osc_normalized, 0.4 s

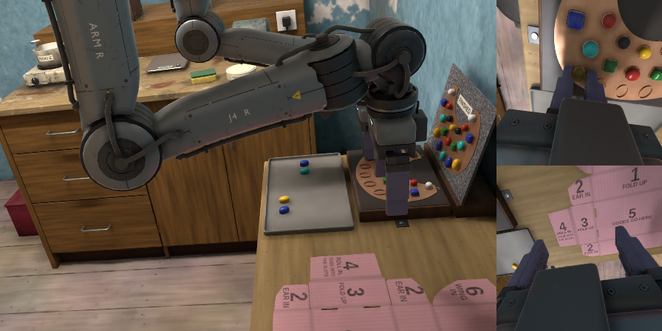R 358 -173 201, 0 0 -100, 0 -100 0, 94. L 380 217 53, 0 0 -100, 0 -100 0, 20. Base. Camera 247 -813 609, -13 87 -48, 99 7 -13

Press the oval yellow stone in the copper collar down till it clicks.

[0.000, 0.000, 0.000, 0.000, 0.000, 0.000, -1.00, -0.004, 0.000, 0.041, 0.000, 0.000, 0.000, 0.57, 0.000, 0.000, 0.000]
